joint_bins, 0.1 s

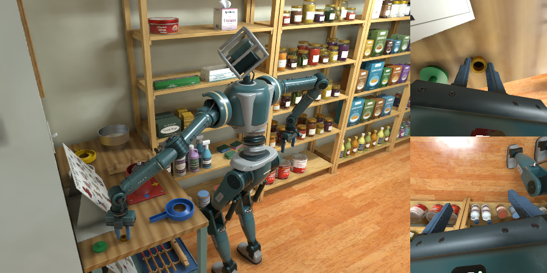R joints 72 128 -147 124 42 -29 18, -4 -449 756, -1 0 -100, 0 100 0, 110. L joints 114 112 -146 36 113 -63 58, -2 789 799, -1 0 -100, -71 -70 1, 31. Torso joints 419. Base. Camera -937 1218 1751, 65 -62 -45, -69 -72 0

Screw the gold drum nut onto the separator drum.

128 128 128 128 128 128 128 255 115 132 149 138 118 124 134 43 128 128 128 128
